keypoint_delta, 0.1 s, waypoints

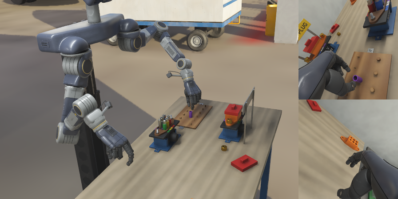R -156 661 981, 0 100 0, 88 0 -47, 69, tips 15 5 125, 24 88 126, 6 89 126, -10 40 66, -21 39 60. L 177 741 1567, 0 100 -1, -29 1 96, 16, tips 15 -25 124, 15 -68 126, 6 -44 74, -10 -40 66, -22 -39 59. Base. Camera 1668, -3 40 92, 100 7 0

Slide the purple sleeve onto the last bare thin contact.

R499501499498499502506499498t500500500i500500500m500500500r500500500l500500500 L500510499503499497500499505t501500501i500501500m500500500r500499499l500500498 B500500500
